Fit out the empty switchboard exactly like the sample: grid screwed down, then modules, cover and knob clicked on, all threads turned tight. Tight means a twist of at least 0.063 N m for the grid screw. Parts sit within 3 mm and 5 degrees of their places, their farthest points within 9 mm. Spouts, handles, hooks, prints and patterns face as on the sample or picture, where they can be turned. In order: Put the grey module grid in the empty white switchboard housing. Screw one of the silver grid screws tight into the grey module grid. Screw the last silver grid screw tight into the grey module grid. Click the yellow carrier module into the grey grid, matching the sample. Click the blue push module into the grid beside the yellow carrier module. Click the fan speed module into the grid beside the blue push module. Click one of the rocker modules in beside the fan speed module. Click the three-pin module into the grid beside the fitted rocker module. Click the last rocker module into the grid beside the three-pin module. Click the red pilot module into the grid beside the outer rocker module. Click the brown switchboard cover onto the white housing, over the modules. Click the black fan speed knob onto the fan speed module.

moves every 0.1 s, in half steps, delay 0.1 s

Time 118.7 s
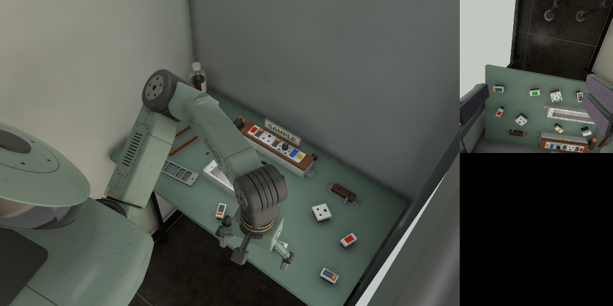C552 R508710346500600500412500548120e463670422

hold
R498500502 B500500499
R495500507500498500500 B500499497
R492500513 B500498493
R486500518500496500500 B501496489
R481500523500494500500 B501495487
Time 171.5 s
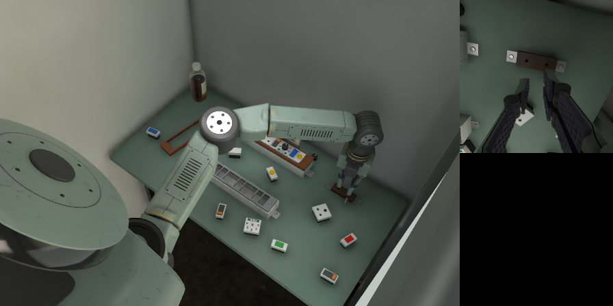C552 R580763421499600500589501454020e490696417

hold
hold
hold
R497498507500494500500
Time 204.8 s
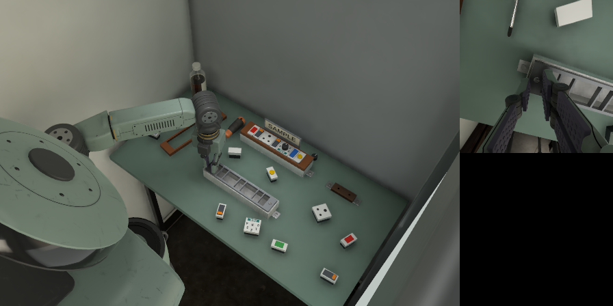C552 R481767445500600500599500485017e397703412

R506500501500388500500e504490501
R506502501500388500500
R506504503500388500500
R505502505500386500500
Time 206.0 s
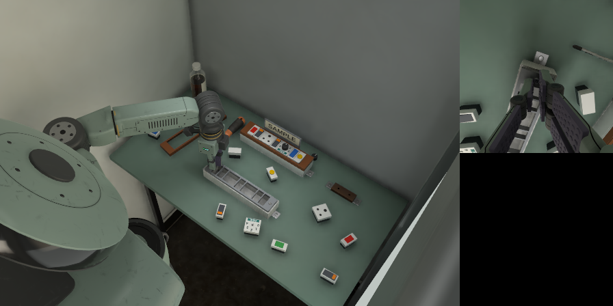C552 R483767446500600500535500594007e399699413

hold
hold
R498500498500546500500
R499500496500592500500
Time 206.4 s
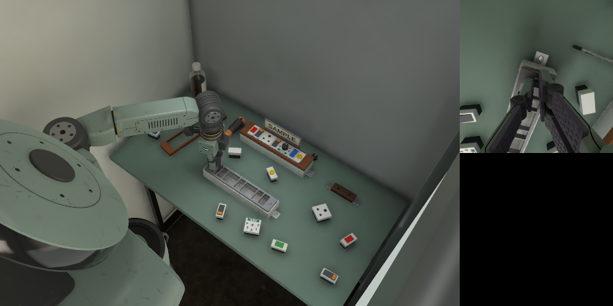C552 R483767445500600500547500588007e399699413

R497500495500608500500
R496500497500608500500
R494500497500608500500e494520499
R494500499500608500500
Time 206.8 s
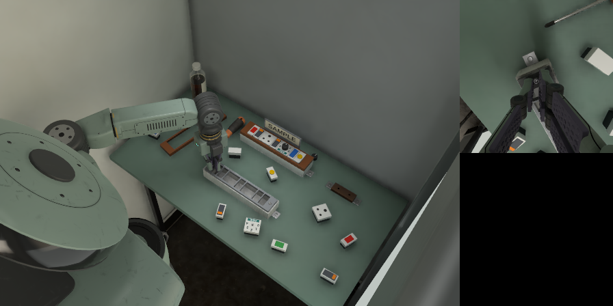C552 R482767445500600500597500525007e397702412

R494500501500608500500
R494500501500610500500
R495500503500608500500
R495500503500608500500
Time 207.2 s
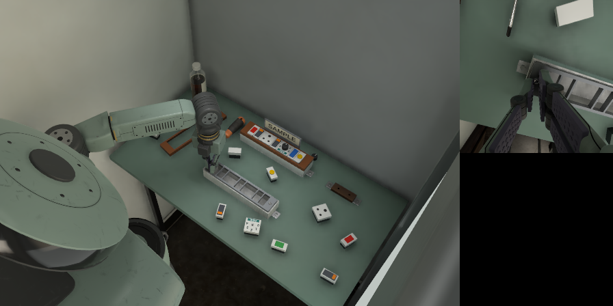C552 R480767445500600500584500446007e396705412

R495500503500608500500
R497500506500608500500
R497500506500608500500
R499500506500610500500e502514502
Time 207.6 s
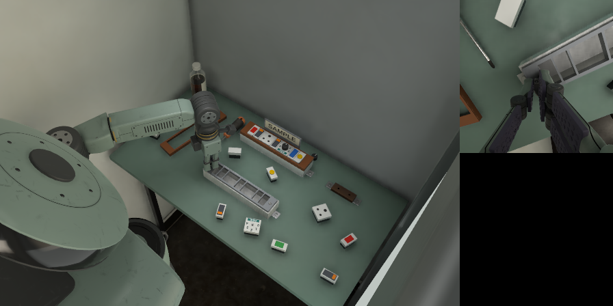C552 R480767446500600500519500402007e396706412

R499500506500610500500
R501500506500610500500
R503500507500608500500
R503500505500608500500
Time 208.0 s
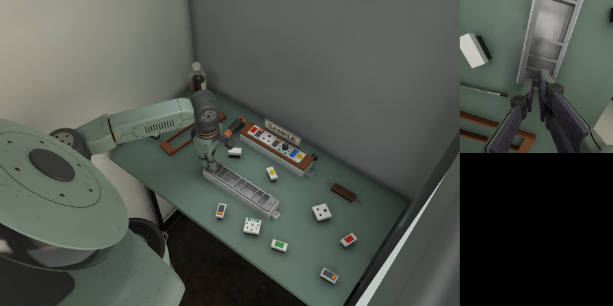C552 R480767447500600500449500414007e396708412

R503500505500608500500
R506500503500610500500
R506500503500608500500e507514505
R506500501500600500500
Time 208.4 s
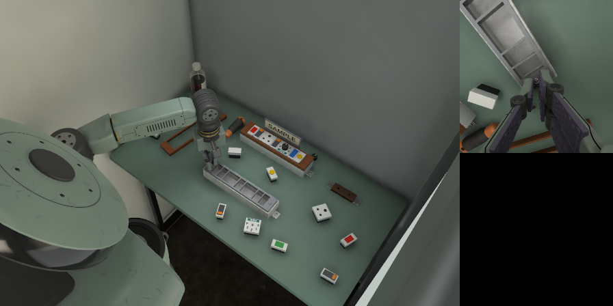C552 R481767448500600500401500488007e398710413

R504500501500564500500
R500500500500524500500
hold
hold
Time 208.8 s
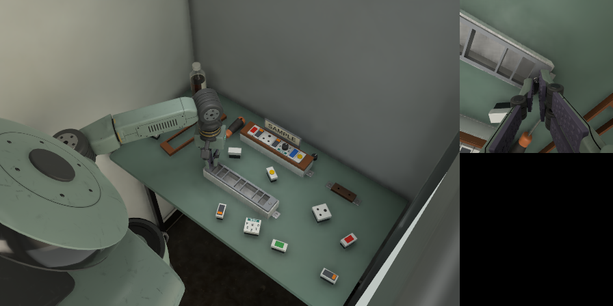C552 R482767448500600500401500517007e398711414

R500500500500500500517
hold
hold
hold
